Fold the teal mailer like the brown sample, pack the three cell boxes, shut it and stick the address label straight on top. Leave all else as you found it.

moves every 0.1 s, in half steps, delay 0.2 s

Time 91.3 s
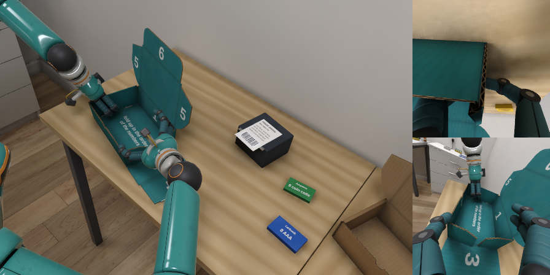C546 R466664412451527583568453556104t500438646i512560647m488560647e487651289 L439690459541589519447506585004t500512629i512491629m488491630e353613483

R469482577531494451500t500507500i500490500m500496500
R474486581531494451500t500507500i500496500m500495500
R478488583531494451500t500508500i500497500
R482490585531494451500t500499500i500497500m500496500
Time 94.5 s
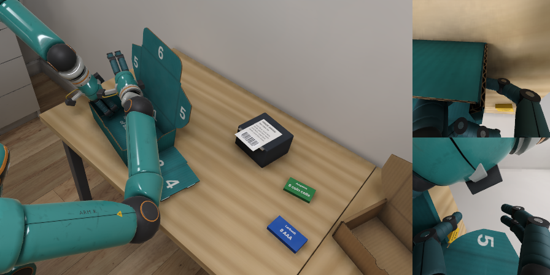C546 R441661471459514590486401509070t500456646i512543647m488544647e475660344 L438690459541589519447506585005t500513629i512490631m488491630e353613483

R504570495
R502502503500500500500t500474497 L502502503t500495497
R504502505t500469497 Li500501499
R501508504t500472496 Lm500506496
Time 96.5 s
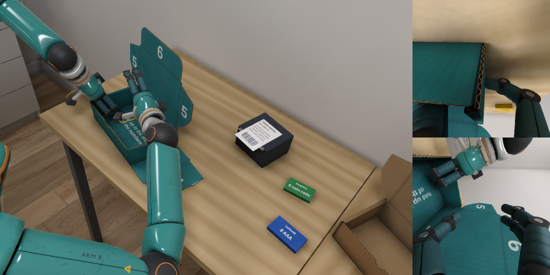C546 R460653438459513590487401509072t500454645i512543647m488544647e486658311 L439690459541589519447506585005t500512629i512489631m488491630e353613483

hold
Lt500499499i500501499m500503498
L500502500t500500499i500500501m500499500
Lt500502500i500498500m500498500
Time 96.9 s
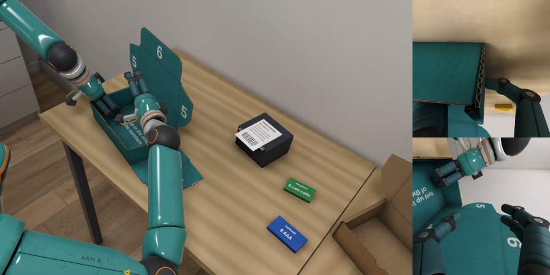C546 R460653437459513590487401509072t500455645i512543647m488544647e486658311 L439690459541589519447506585006t500513629i512489630m488490630e353613483

Lt500503500i500497500m500497500
Lt500504500i500496500m500496500
Lt500508501i500491500m500490500
Lt500510501i500489500m500488500
Lm500490500
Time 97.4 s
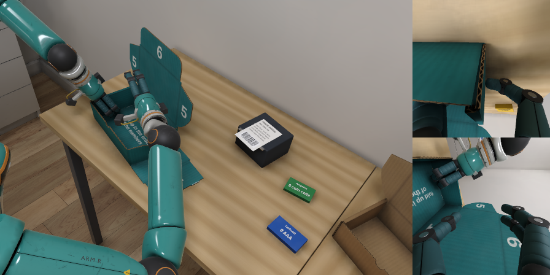C546 R460653438459513590487401509072t500455645i512543647m488544647e486658311 L439690459542589519447507585012t500516629i512486631m488487631e353613483

hold
Lt500502500
hold
hold
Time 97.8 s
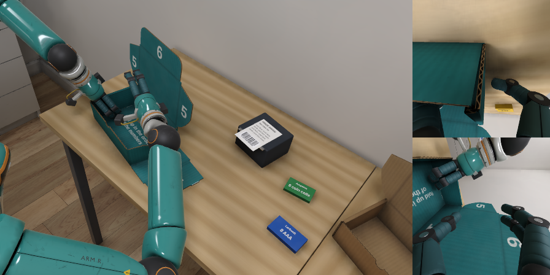C546 R460653438459513590487401509072t500455645i512543647m488544647e486658311 L439690459541589519447507585032t500525630i512476631m488476631e353613483

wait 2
L501496502496500508500
L504488502491498517500
L507482500488498524500
L507480500488498527500
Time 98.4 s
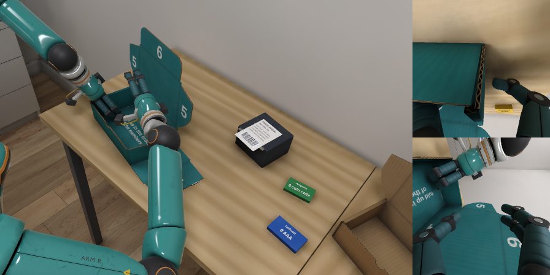C546 R460653438459513590487401509072t500455645i512543647m488544647e486658311 L439690460539590518447506585034t500526630i512475631m488475631e354612483

L506480501485498527500
L506482501485498527500
L504488499490498520500
hold
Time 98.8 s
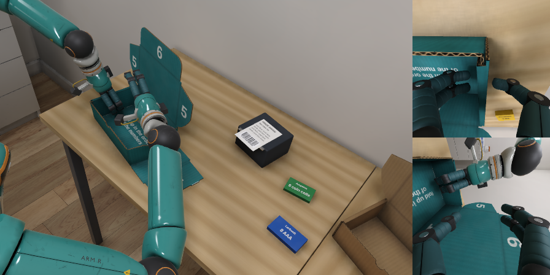C546 R460653438459513590487401509072t500455645i512543647m488544647e486658311 L439686459522597509445504583034t500526630i512475631m488475631e360609482

L500500500498500501500
hold
Rt500498500i500500499m500500499
R510506487489498496500t500505495i500491488m500491488 L502500499500500503500t500508501i500492502m500492502
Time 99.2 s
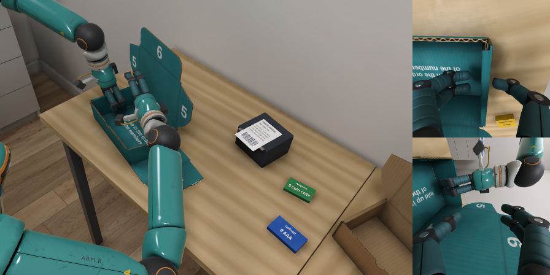C546 R460653438459513590487401509072t500455645i512543647m488544647e486658311 L440685459513599505444504583034t500526630i512475631m488475631e364608481

R523514464470494488500t500509489i500489484m500488484 L505502496t500511507i500483513m500483513
R532518450458492482500t500513485i500490487m500490487 L508502494498498504500t500516515i500484515m500484515
R535522448455492481500t500510489i500497494m500497494 L507502492498498507500t500513513
R535524448454492483500t500507494i500497498m500497498 L507502492498498507500i500496504m500496504
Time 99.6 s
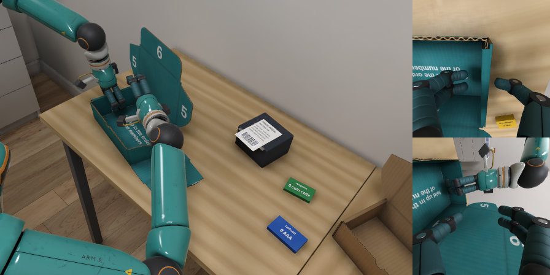C546 R462655434458524588483403518058t500460640i512534637m488534637e489653309 L440685459512599504444503583048t500533632i512467636m488467636e365608481

R535524448454492483500t500502503i500499499m500499499 L506504495499498506500t500504503
R535524448455492481500t500500505i500494498m500494498 L506504495498498504500t500500501
R537524446455494481500t500497501i500498500m500498500 L508502494496498505500t500499499
R540528441456494479500t500500497e512442506 L508502494496498505500
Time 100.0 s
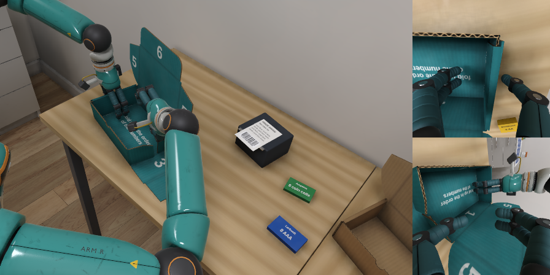C546 R470661423459556572468417546043t500470630i512530631m488530630e495638306 L442685458508600503442502582073t500546646i512456646m488456646e369609480

R544530439456494476500t500502496m500501501 L506502495499498506500
R546532435458496475500t500501499i500498500m500498500 L505502494499498506500
R546536432459496473500t500501499i500501500m500501500 L508502494499498506500
R549538432459496473500i500501500m500501500 L506506495498498504500
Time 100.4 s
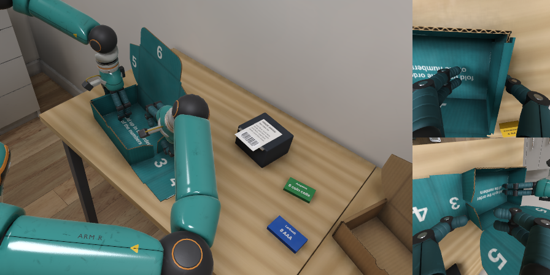C546 R479667409468582548454443567041t500470630i512528630m488527630e498626306 L443686456504600501441501581072t500545645i512456646m488456646e372610478

R547538433459496473500 L505510496498500504500
R537542446467498477500 L502516496
R521550469480498487500 L502518496e508502497
R509542488491498495500 L503522498
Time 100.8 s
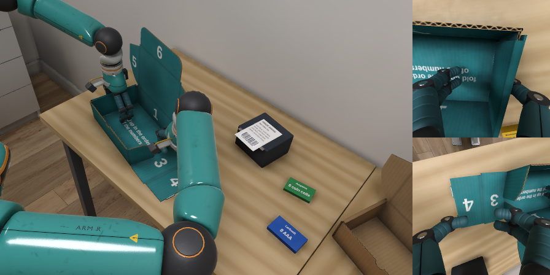C546 R491677393487598517442479579040t500471629i512528630m488528630e498621307 L444688455500600500440500580072t500545645i512456646m488456646e375611477

R503520498 L503522498
R500506500 L500524500m500500501
Lm500498501
Li500497502
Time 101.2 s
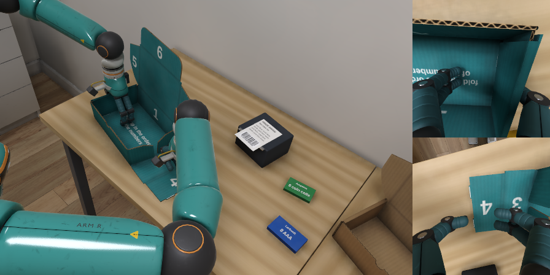C546 R493683390491599511441486579040t500471629i512528630m488528630e498622308 L445690454501600499441501581070t500545645i512458645m488457646e376611477

Lt500499501i500496502m500497502
L498522501504498505500
Li500495502
Lt500498500m500496502
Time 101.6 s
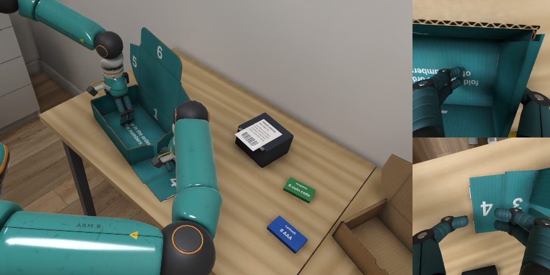C546 R493684390491599511441486579040t500471629i512528630m488528630e498623308 L445690454502600498441503581071t500546645i512458645m488458646e375612477

R505498504 Li500494502
Lm500495502
Li500493502
Lm500495501
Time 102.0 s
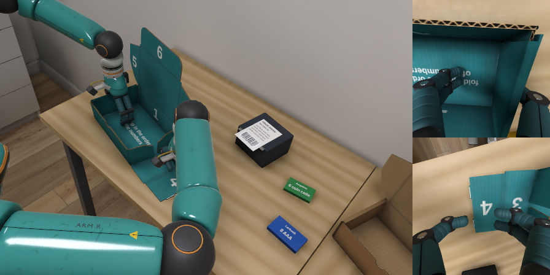C546 R493683390491599511441486579040t500471629i512528630m488528630e498622308 L445690454502600498441503580070t500546646i512458646m488458647e375612477

hold
R503508500 Li500492501m500494501
R504532502
R505554504 Li500491501
R504556505 Lm500494500
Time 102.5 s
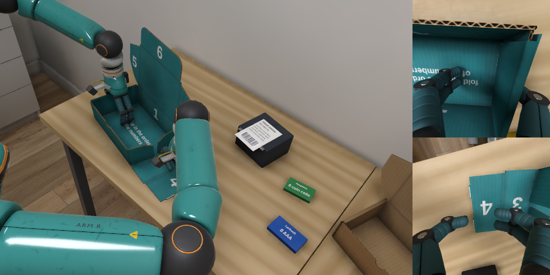C546 R493684390491599511441486579040t500471629i512528630m488528630e498623308 L445690454502600497441503580070t500545646i512458647m488457647e375612477

R501546504500502500500e498514504 Li500491501
R497526510 Lm500493500
R493508513 Lt500499499i500491501
R491506517t500500502 Li500490501
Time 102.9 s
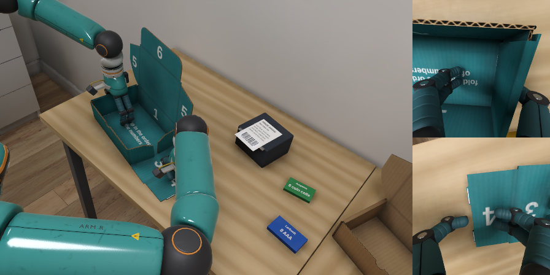C546 R493694390492599511441486580040t500471628i512528630m488528630e497627309 L445690455502600497441503580071t500545646i512457646m488456647e375612477

R489506516
R493506510 Lt500499500m500496501
R495506509t500502502 Li500489501
R496500508 Lm500497500
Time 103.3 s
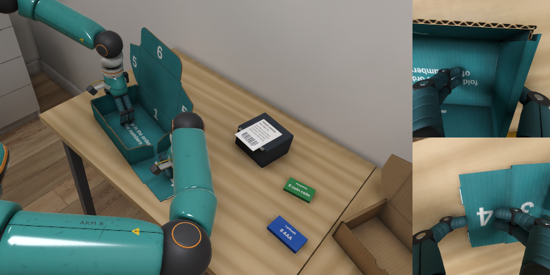C546 R492694393492599511442487580042t500469629i512528630m488528630e497627311 L445690455502600497441503580071t500545645i512457646m488454646e375612477

R495492506502498503500t500504501 Lm500497500
R496486505505498504500t500506500
R496480508505500504500t500507499 Li500488501m500498501
R495474509505500504500t500508498
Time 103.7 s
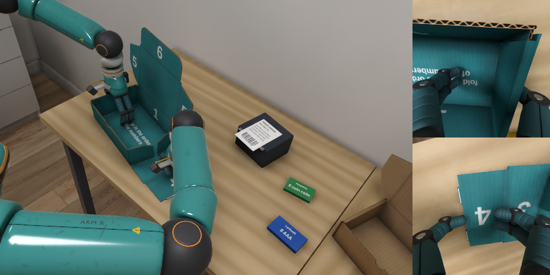C546 R491693393492599511441486580044t500467632i512528630m488528630e497627312 L445690455502600497441503580072t500545645i512457646m488454646e375612477

R491468515505500504500t500509497 Lt500500501
R487462520506500505500 Lm500499501
R484462522508498507500t500510496 Li500487501
R486476518t500511495 Lm500499501
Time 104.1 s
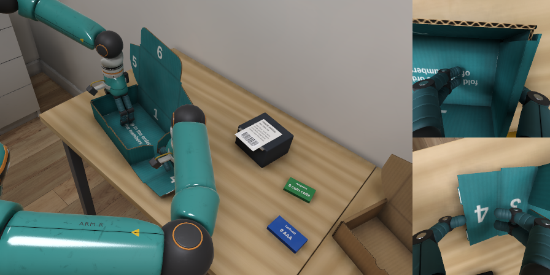C546 R491687394490599514442483580044t500467632i512528630m488528630e498625310 L445690455502600498441503580072t500545646i512457646m488455646e375612477

Rt500511496
Rt500510497 Li500487501
Rt500508499 Lm500500501
hold
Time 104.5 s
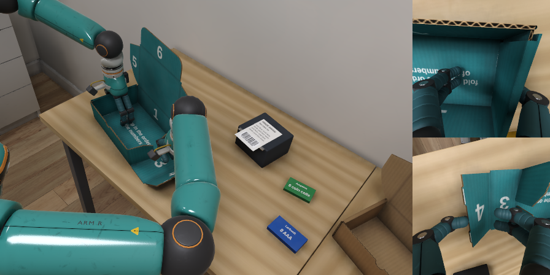C546 R490682395488598516442480579039t500472628i512528630m488528630e498623311 L445690455502600498441503580072t500545646i512457646m488455647e375612477

Rt500504501 Lt500499499i500486501
Rt500503502
Rt500502503 Lm500501501
Rt500501503
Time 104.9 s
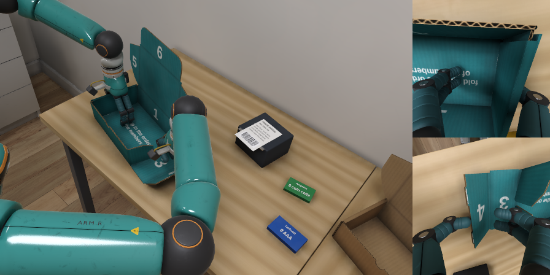C546 R490682396488598516442480579036t500475626i512528630m488528630e498623311 L445690454502600498441503580072t500545645i512457646m488455647e375612477

Rt500501503
Rt500501503 Li500485501
hold
hold
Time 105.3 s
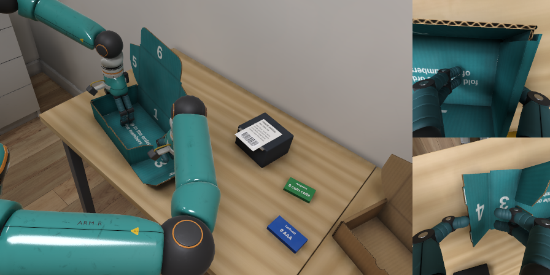C546 R490682395488598516442480579039t500472629i512528630m488528630e498623311 L445690454502600498441503580072t500545645i512457647m488455647e375612477

Lm500502500
hold
Lt500499500
R496508505t500506499 Li500485500
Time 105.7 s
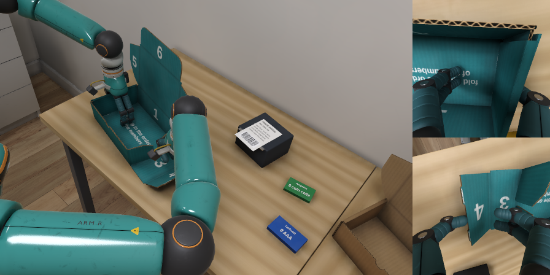C546 R490682395488598516442480579042t500469631i512528630m488528630e498623311 L445690455502600497441503580072t500545645i512457647m488455647e375612477

R510520487 Lt500499501
R524536469t500507498 Li500484500m500503500
R524552472
R513558487t500500499
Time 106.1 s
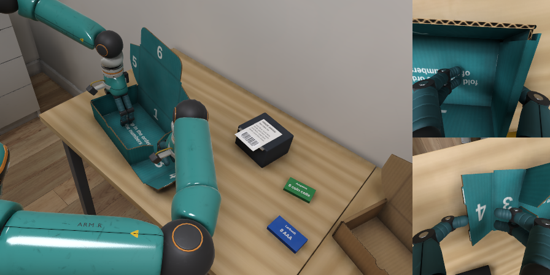C546 R491685393488598516441480578039t500472631i512528630m488528630e498624309 L445690455502600497441503580072t500545646i512456646m488454647e375612477

R491540517t500496500 Lt500501500m500504500
R476510538501502502500
R475476540508502507500t500497500e502494519 Lm500504500
R482452529516500511500 Lm500505501
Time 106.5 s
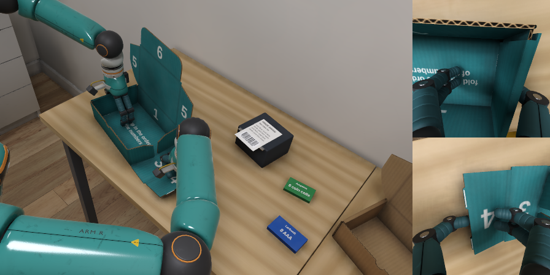C546 R491693394487598517442478578039t500472629i512528630m488528630e497629309 L445690455502600497441503581073t500545646i512456646m488455646e375612477

R486440524520498513500
R484440522517500512500 Lt500500499
R482442526514500512500 Li500493500m500503500
R482444529514500512500 Lt500494500i500507500m500504500
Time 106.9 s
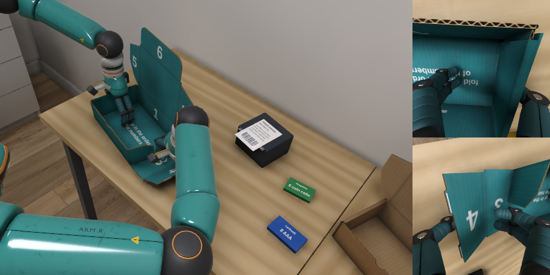C546 R487683399480594527444466576041t500470630i512528630m488528630e498627308 L445690454502600497441503581075t500546646i512451647m488456646e375612477

R479448531516500511500t500501500 Lt500487500i500515500m500509500
R475452537516500511500 Lt500480498i500521499m500514499
R472458542513500510500t500502500 Lm500512500
R469464549513500510500 Lt500483498i500517500
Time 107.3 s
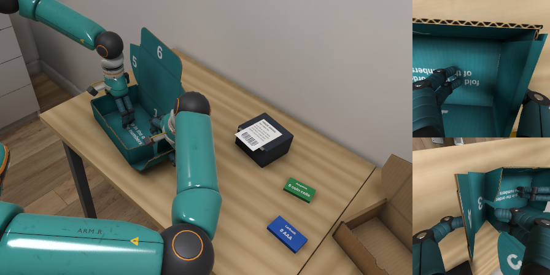C546 R481670406472588539448452571041t500470630i512528630m488528630e498625309 L445690454502600498441503580074t500546646i512451646m488458646e376612477

R468474550512500509500t500502499e499500531 Lt500488499i500510501m500505501
R466480551512500509500e497502532 Lt500492500i500505501m500502501
R466488554512500509500 Lt500494500i500503501m500500501
R464500555513500510500 Lt500496500i500501501m500499501
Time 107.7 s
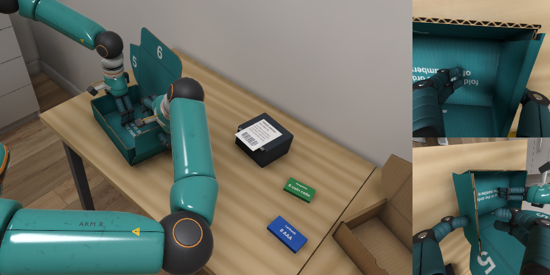C546 R475663416467583545451444567040t500471630i512528630m488528630e498625314 L445690454502600498440503580068t500544645i512457646m488461646e375612477

R463508556513500510500 Lt500498500i500500501m500498501
R470510546512500509500t500501500 Lm500497501
R501504502 Lt500499500i500499501
R538500451 Lt500499500m500496501
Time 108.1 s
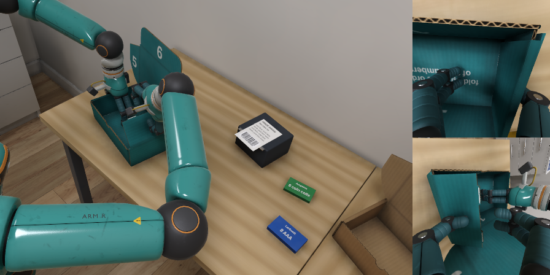C546 R466663427461576552455435561040t500471629i512528630m488528630e496629321 L445690454502600498440503580069t500545646i512456646m488461646e375612477

R559500422 Li500499501
R559498419t500499501e507488417 Lt500499500
R557496420e502484420 Lt500499500i500498501
R557498423e497486424 Lt500499500
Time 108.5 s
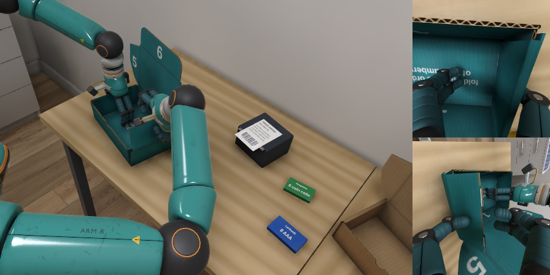C546 R475662414460574554456433560039t500472629i512528630m488528630e497630309 L445690454502600498440503580070t500546645i512456646m488461645e375612477

R555510427t500499500e493492432 Lt500500501
R552526433500498500500e491500439 Lt500500501
R546542442 Lt500500499
R541558448501500502500 Lt500500499
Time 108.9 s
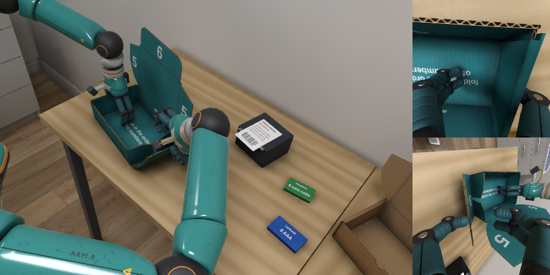C546 R486663400460574554456433560040t500471630i512528630m488528630e497628297 L445690454502600498440503580070t500546646i512456646m488461646e375612477

R539564452 Lt500498500i500499501m500497501
R534568456
R522566476 Lt500497499i500500501m500498499
R506564495500500500500 Lt500497499
